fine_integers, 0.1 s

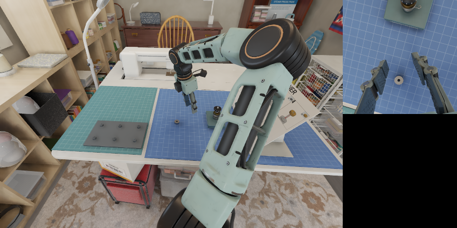R 424 -366 123, -4 -25 -97, -98 18 0, 52. Base. Camera -13 85 616, 60 -45 -66, -60 -80 0
42385,-36555,12311,18738,-22599,2452,5187,0,0,0

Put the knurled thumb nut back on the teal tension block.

44599,-33222,10449,19523,-23561,1078,5189,-16,-16,0
